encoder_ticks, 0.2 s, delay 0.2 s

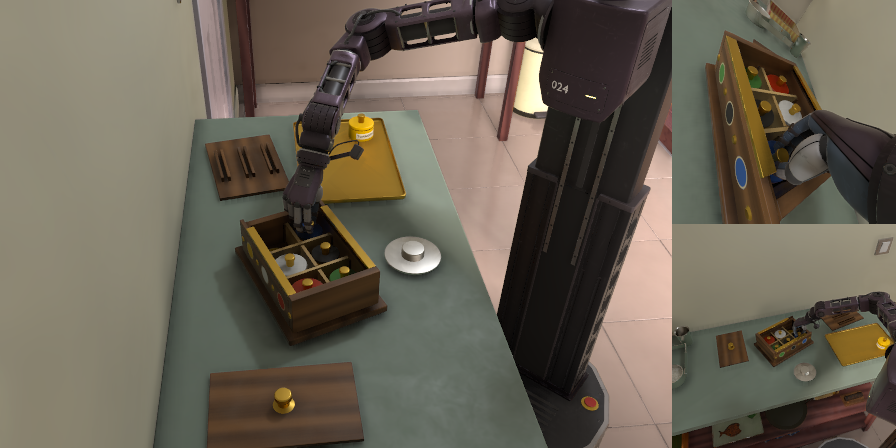R joints 59 64 -77 87 72 -37 10, 539 -312 73, -1 2 -100, 96 29 0, 13, tips 13 26 104, 20 52 106, 5 52 105, -9 34 55, -18 33 49. Torso joints 836. Base. Camera 1314 406 914, -60 -50 -62, -65 76 1
2721,2776,1167,3041,2870,1622,2160,13,13,26,104,20,52,106,5,52,105,-9,34,55,-18,33,49,836,0,0,2048

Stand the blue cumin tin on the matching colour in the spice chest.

2721,2776,1167,3041,2870,1621,2160,22,13,22,104,20,57,106,5,57,105,-9,34,55,-18,33,50,836,0,0,2048
